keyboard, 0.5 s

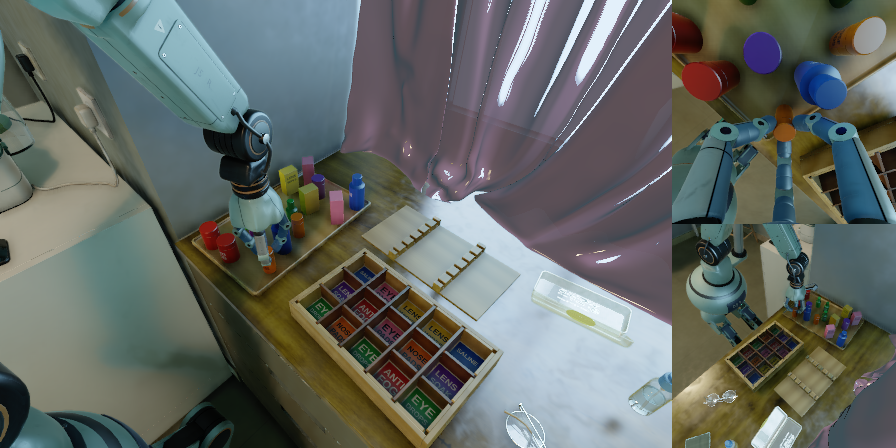R -147 508 474, 0 100 0, 94 0 -34, 22, tips 0 -18 146, 17 10 146, -16 9 146. Base. Camera 573, -2 68 73, 100 3 0

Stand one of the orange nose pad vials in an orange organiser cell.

> d31 r53 s32 q7 x14 index -1 -1 0
